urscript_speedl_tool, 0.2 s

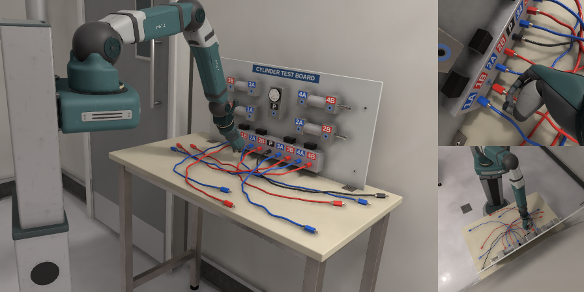R 81 500 1556, -11 57 81, 64 66 -39, 0, tips 18 36 107, 19 51 109, 7 45 62. Base. Camera 1396, 2 31 95, 100 -5 0

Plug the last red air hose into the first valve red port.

speedl(in_tool([0.011, 0.017, 0.021, 0.00, 0.00, 0.00]), a=5)
rq_move(254)
set_thumb([0.000, 0.000, 0.000])
set_index([0.000, 0.000, 0.000])
set_middle([0.000, 0.000, 0.000])
set_base([0.000, 0.000, 0.00])
